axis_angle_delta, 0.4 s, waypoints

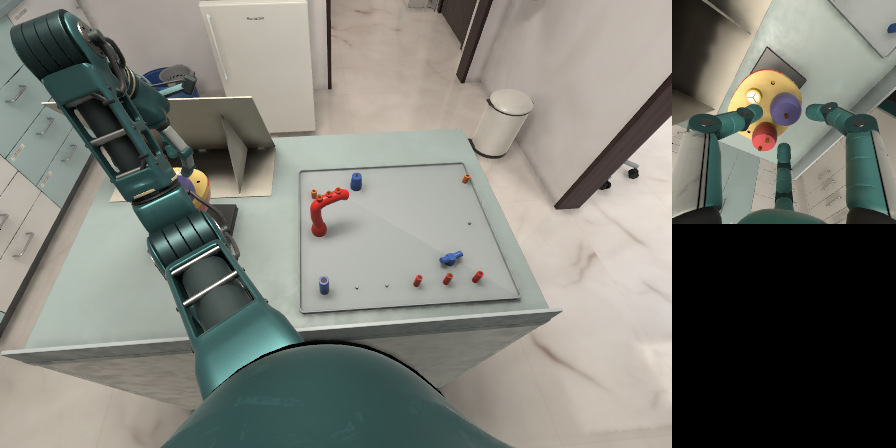R 552 262 1096, -3 -3 -100, -100 -5 4, 59, tips 0 -37 152, 33 19 152, -33 19 152. Base. Head -5 54. Camera 102 -6 1506, 58 -5 -81, -9 -100 0

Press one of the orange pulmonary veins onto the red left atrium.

position: 5.3 -5.7 6.2; rotation: -0.13 -0.43 -0.89 7.4; gripper: 3.5; thumb: 0.0 1.4 0.0; index: -1.1 -0.6 0.0; middle: 1.1 -0.7 0.0
base: 0.0 0.0 0.0
head: 0.1 0.0
